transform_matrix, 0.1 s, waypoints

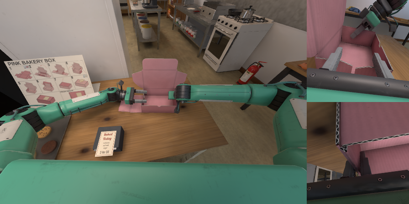R 595 -135 48, 58 1 -81, -1 100 0, 10. L 568 65 79, 4 -99 -10, -100 -4 0, 69. Base. Camera 127 2 574, 63 1 -78, 2 -100 0
right matrix: -0.812 -0.005 0.584 0.595 -0.002 1.000 0.006 -0.135 -0.584 0.003 -0.812 0.048; gripper: 0.010
left matrix: 0.008 -0.999 0.036 0.568 -0.102 -0.036 -0.994 0.065 0.995 0.004 -0.103 0.079; gripper: 0.069
base: 0.000 0.000 0.000

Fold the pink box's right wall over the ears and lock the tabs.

right matrix: -0.822 -0.001 0.570 0.595 -0.007 1.000 -0.008 -0.136 -0.570 -0.011 -0.821 0.035; gripper: 0.007
left matrix: -0.051 -0.999 -0.017 0.571 -0.227 0.028 -0.974 0.088 0.973 -0.046 -0.228 0.091
base: 0.000 0.000 -0.001
